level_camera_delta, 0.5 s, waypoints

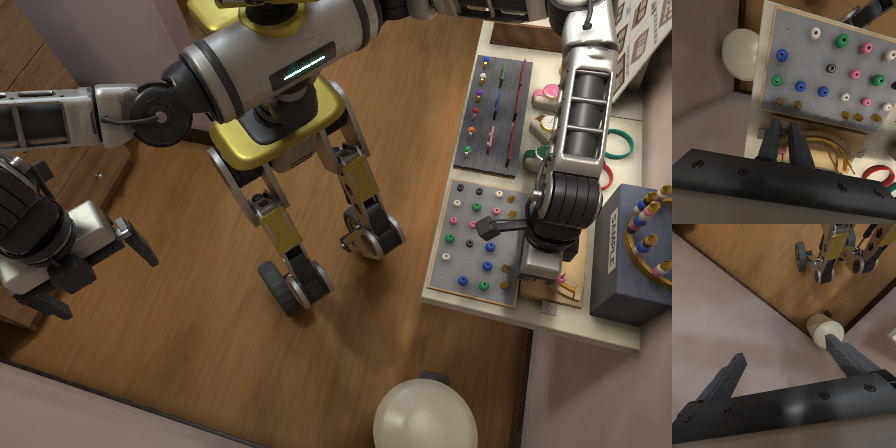R -340 541 222, 0 100 0, 82 0 57, 110. L 239 737 304, 0 100 0, 29 0 96, 14. Base. Camera 812, -8 88 47, 100 9 0

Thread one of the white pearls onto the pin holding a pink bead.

R500500500 L566485493500500500497 B500500500
